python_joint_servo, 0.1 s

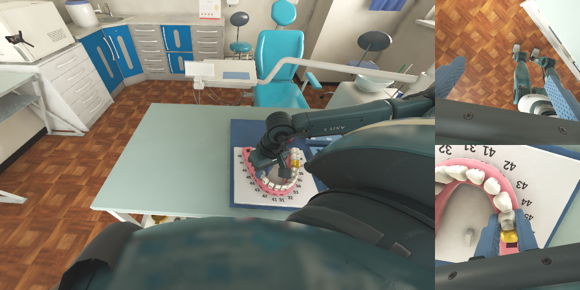R joints 55 85 -81 136 -111 75 60, 276 -319 68, 0 0 -100, 12 99 0, 21. L joints 157 56 -122 97 -53 112 -142, 361 321 471, 0 0 -100, 0 -100 0, 110. Torso joints 473. Base. Head -30 48. Camera 97 -39 539, 58 -33 -74, -50 -87 0
right.servo_j([0.958, 1.485, -1.414, 2.366, -1.941, 1.301, 1.053])
right.gripper.move(0.021)
left.servo_j([2.734, 0.976, -2.132, 1.689, -0.921, 1.949, -2.481])
left.gripper.move(0.110)
torso.move(0.473)
base.move(0.000, 0.000, 0.000)
head.move(-0.525, 0.839)

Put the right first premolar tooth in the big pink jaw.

right.servo_j([0.949, 1.480, -1.420, 2.360, -1.953, 1.291, 1.055])
right.gripper.move(0.012)
head.move(-0.522, 0.838)
